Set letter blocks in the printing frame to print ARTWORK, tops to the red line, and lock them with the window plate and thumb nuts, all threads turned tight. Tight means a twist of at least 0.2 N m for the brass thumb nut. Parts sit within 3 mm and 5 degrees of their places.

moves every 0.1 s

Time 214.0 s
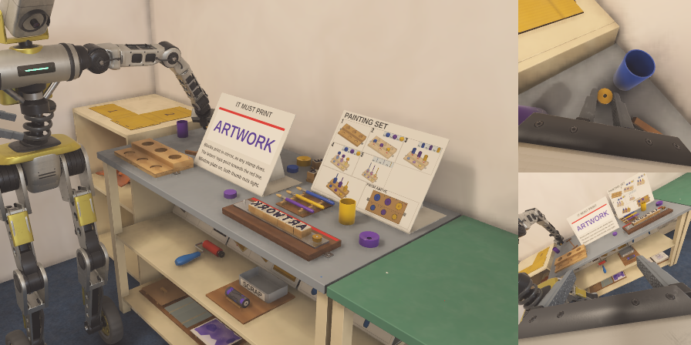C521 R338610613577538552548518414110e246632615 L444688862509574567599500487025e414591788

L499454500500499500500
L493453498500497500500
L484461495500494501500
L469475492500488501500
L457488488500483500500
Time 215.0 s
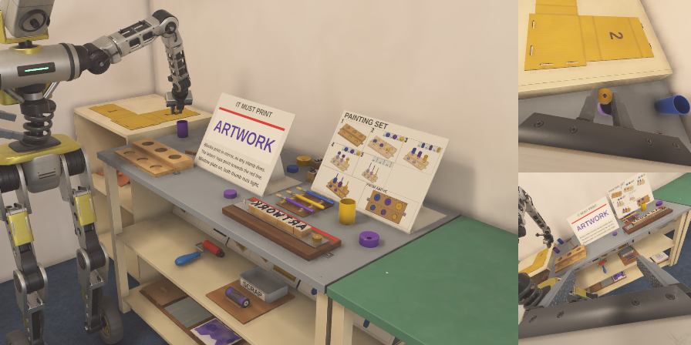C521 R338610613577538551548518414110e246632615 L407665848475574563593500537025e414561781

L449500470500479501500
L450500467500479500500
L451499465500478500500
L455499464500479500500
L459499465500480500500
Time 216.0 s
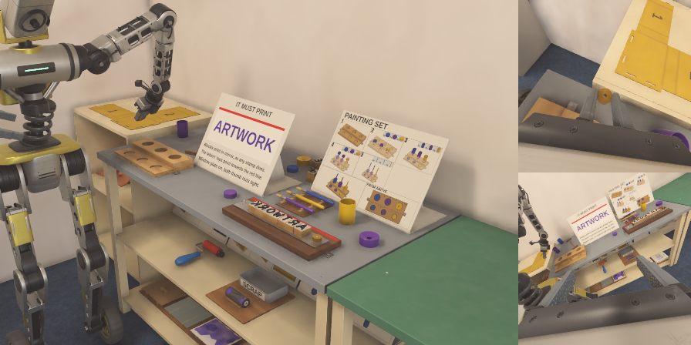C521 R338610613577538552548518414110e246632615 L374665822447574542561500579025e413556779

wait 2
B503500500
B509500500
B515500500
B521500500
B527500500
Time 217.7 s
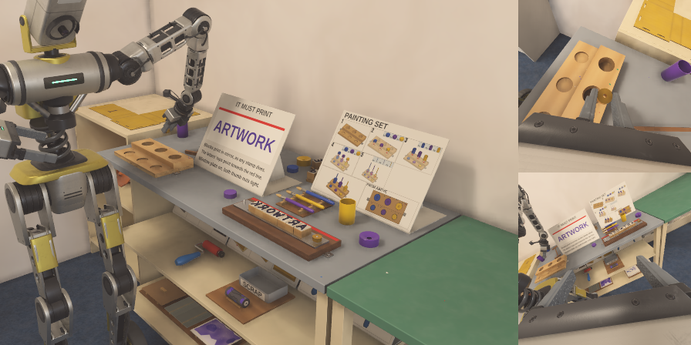C521 R377610567576538552549518415110e285632569 L412665777447574541561500579025e451556733

B571500500
B573500500
B574500501
B575500501
B575500501
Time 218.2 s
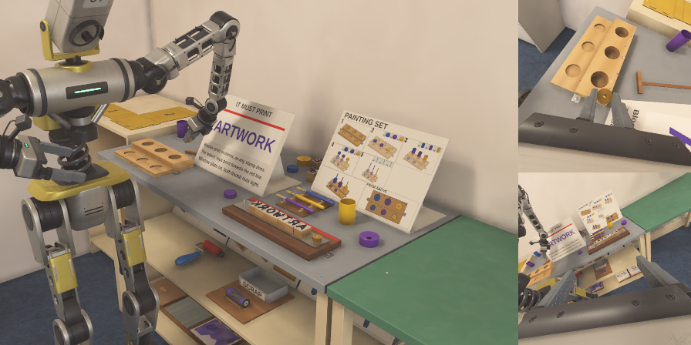C521 R402610537576538552549518415110e310632539 L437665747447574541561500579025e476556704

B574500500
B573500500
B572500501
B571500501
B568500500
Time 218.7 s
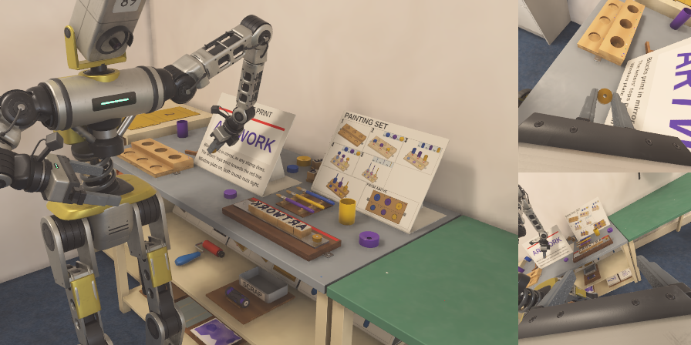C521 R428610507576538552549518415110e336632509 L462665717447574541561500579025e501556674

B565500500
B562500501
B558500501
B554500500
B549500500
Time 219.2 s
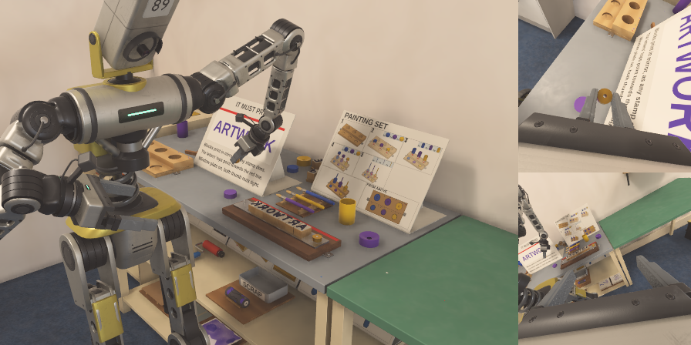C521 R449610483576538552549518415110e357632484 L483665692446574541561500579025e522556649

B545500500
B540500501
B535500501
B529500500
B523500500
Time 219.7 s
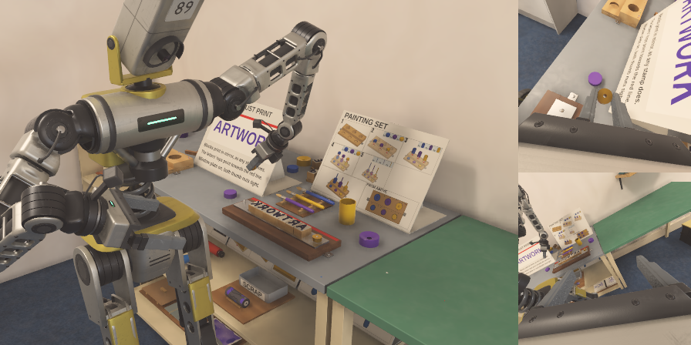C521 R463610467576538552549518415110e371632468 L496665677446574541561500579025e535556634

B517500500
B511500500
hold
hold
hold
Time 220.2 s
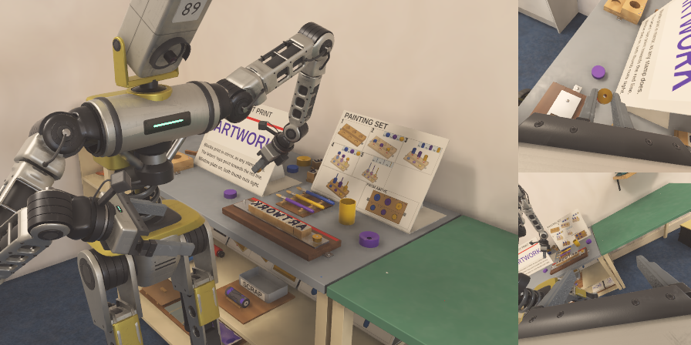C521 R466610463576538552549518415110e374632464 L500665673446574541561500579025e539556630

hold
hold
hold
hold
L504495504500505500500
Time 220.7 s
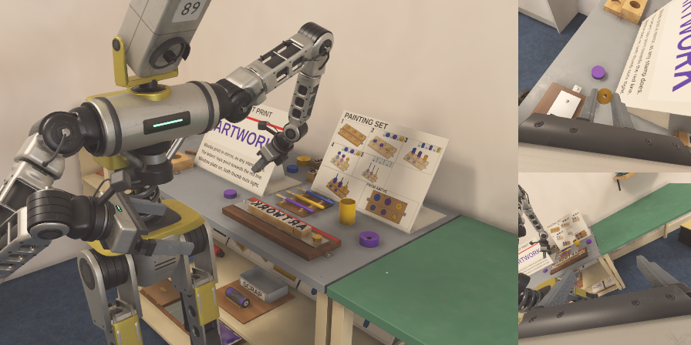C521 R466610463576538552549518415110e374632464 L500665673447574541561500579025e539556630

L508489508500512500500
L514481512500519500500
L520475514500525500500
L524472513500528500500
L524472509500527500500
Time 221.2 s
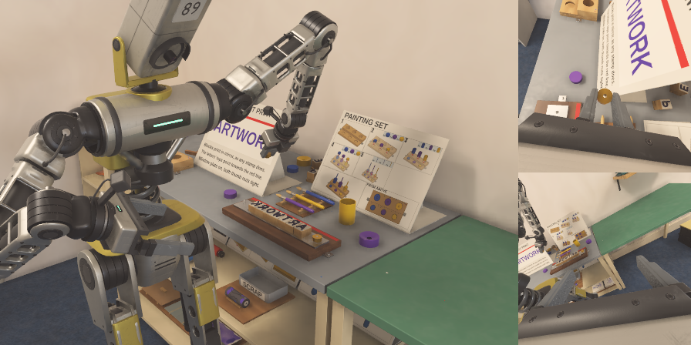C521 R466610463576538552549518415110e374632464 L509653679468574559588500548025e539548621

L515475503500517500500
L502479498500505500500
L491485493500494501500
L483490489500487501500e512503477
L481493488500484500500e511505482
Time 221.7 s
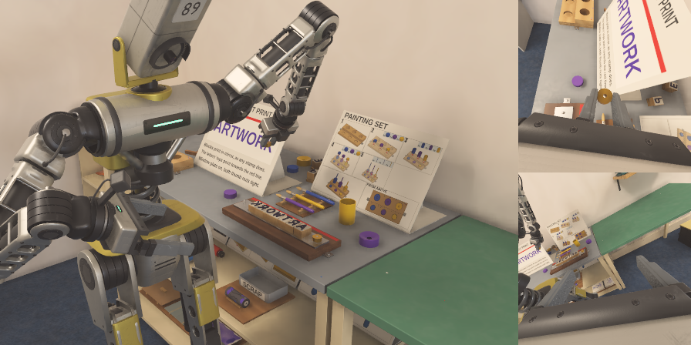C521 R466610463576538552549518415110e374632464 L507644676466574558587500550025e539541612

L478493486501481499500e497494496
L475492480501477500500e480482510
L472491473499473500500e470476517
L473490468499470500500
L477493467499471500500
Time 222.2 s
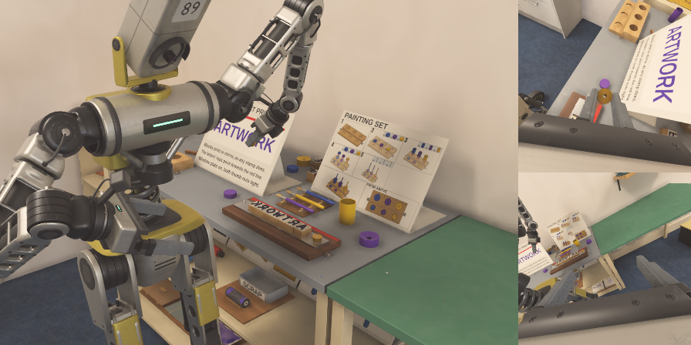C521 R466610463576538552549518415110e374632464 L494639663444574537555500584025e529533615

L482501470500475501500
L488515477500481501500
L494533487500489500500
L498546495
L500552499500499500500e533552517
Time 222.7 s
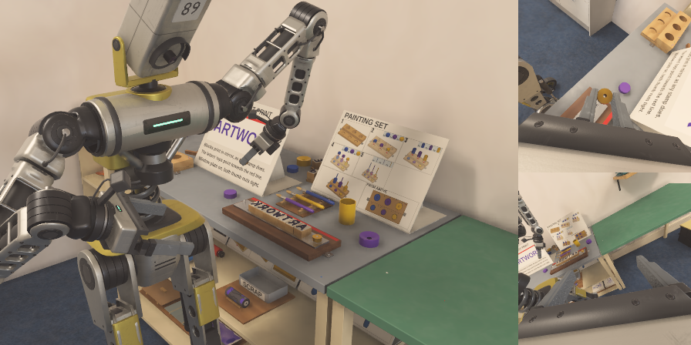C521 R466610463576538552549518415110e374632464 L489654655436574523534500594025e533542624

L500554500
L500554500
L500548499
L500535499
L500521500
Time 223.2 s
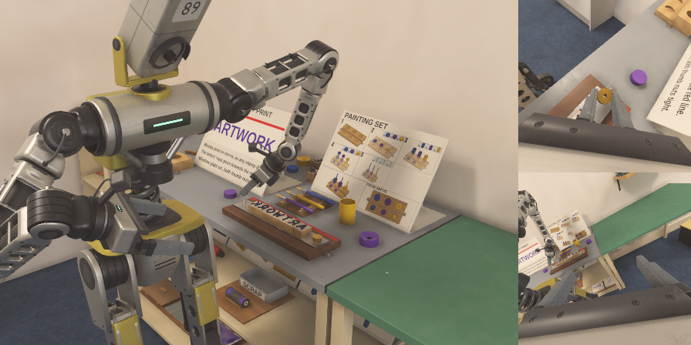C521 R466610463576538552549518415110e374632464 L489678655436574523533500594025e543568631

L500509500
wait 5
L500500500
hold
hold
L500501500
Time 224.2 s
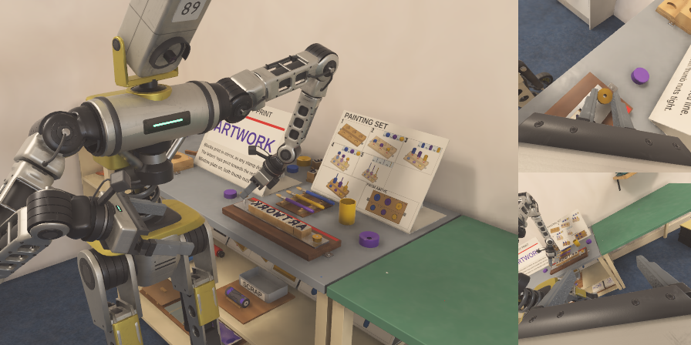C521 R466610463576538552549518415110e374632464 L489680655437574523534500594025e543570632

L500503500
L501504500
L501504500500501500500
L500505500
L500505500
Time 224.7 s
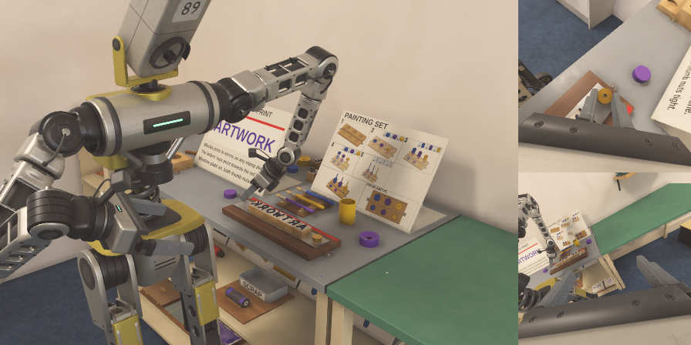C521 R466610463576538552549518415110e374632464 L489682655437574523534500594025e543572633

L500505500
L500505500
L500505500
L500504500
hold
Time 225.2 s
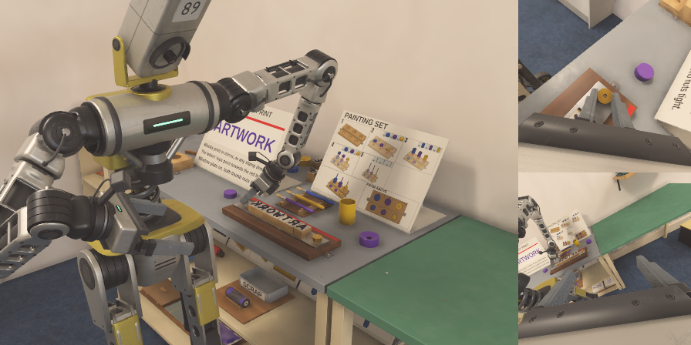C521 R466610463576538552549518415110e374632464 L489684655437574523534500594025e543575634

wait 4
L500499501
hold
hold
L500500501500500500513
hold
L500500500
hold
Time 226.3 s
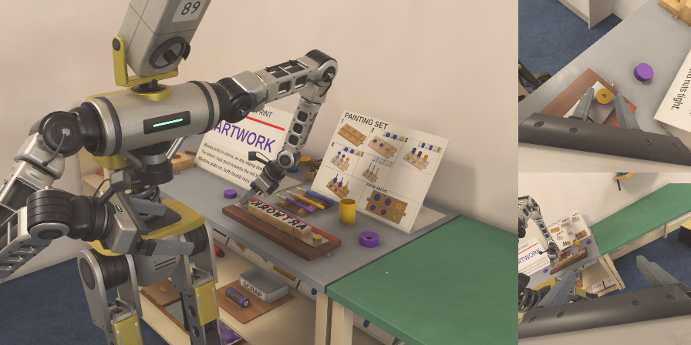C521 R466610463576538552549518415110e374632464 L489684655437574523534500594038e543575634

L500500500499500497500
L500500500496500491500
L500500500495500486500
L500500500495500485500
L500500499494500485500
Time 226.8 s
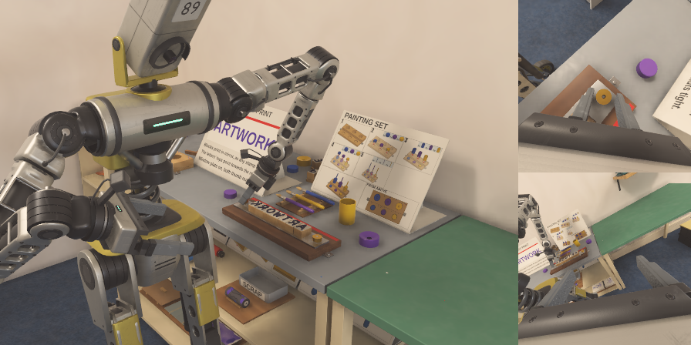C521 R466610463576538552549518415110e374632464 L489684655448583519534500594038e544572632

L500501499493500485500
L500501500494500484500
L500501499494500484500
L501501500495500484500
L501502500495500484500
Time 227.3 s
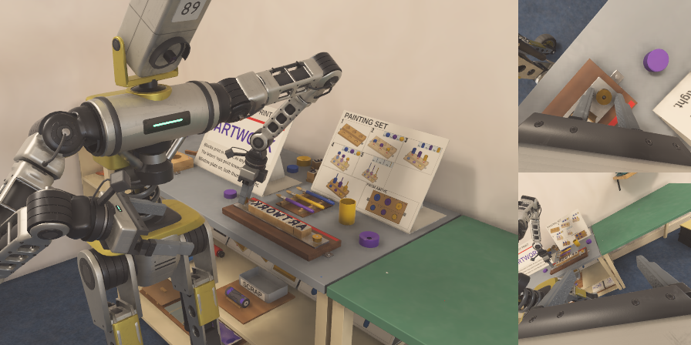C521 R466610463576538552549518415110e374632464 L489685655474596509535501594038e545577631

L501502500494500484500
L501502500494500484500
L501501500495500487500
hold
hold
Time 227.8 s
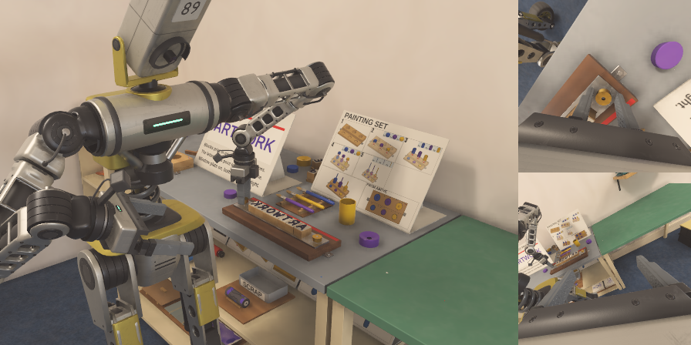C521 R466610463576538552549518415110e374632464 L490685655500600500535500594038e541584637

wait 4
L500501499
hold
hold
hold
L500500499
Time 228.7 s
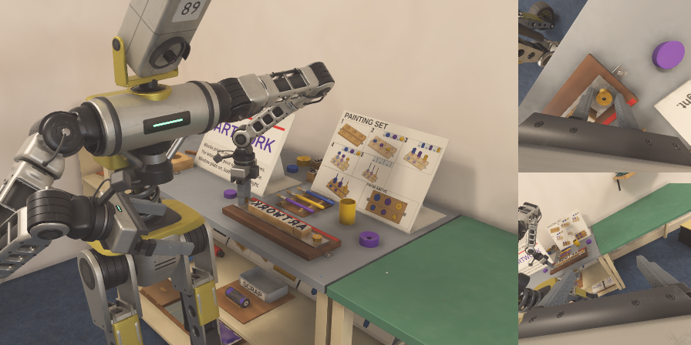C521 R466610463576538552549518415110e374632464 L490686655500600500535500594038e541584637

L500500498501496499500
L500500499501477499500
L500500500500456500500
L500500500499446500500
L500500500500444500500
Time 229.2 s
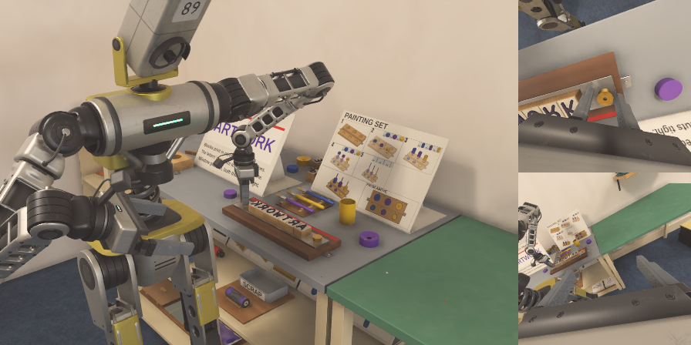C521 R466610463576538552549518415110e374632464 L490686654500600500472500596038e541584637

L500500500500444500500
L501500500500444500500
L501500500500444500500
L500500500500444500500
L500500500500444499500
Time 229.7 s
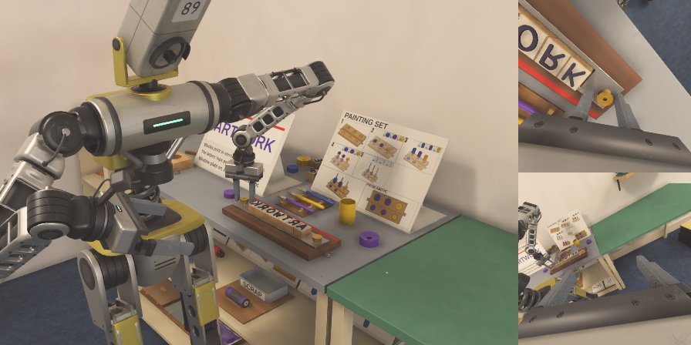C521 R466610463576538552549518415110e374632464 L490686654500600501403500525038e541583637

L500500500499444499500
L500500500499444500500
L500500500500444500500
L500500500500444500500
L500500500500448500500
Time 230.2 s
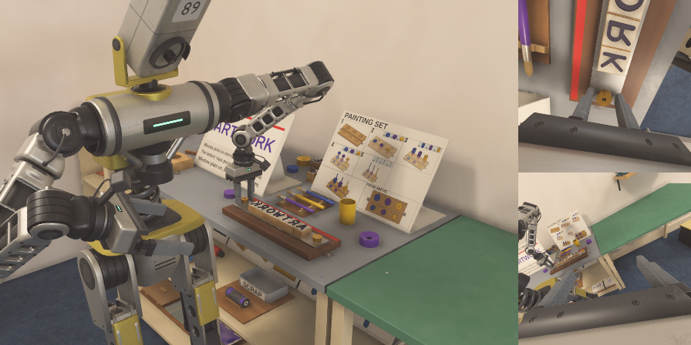C521 R466610463576538552549518415110e374632464 L490686654500600500429500430038e541583637

L500500500500467500500
L500500500500487500500
hold
L500500500500500500462
hold
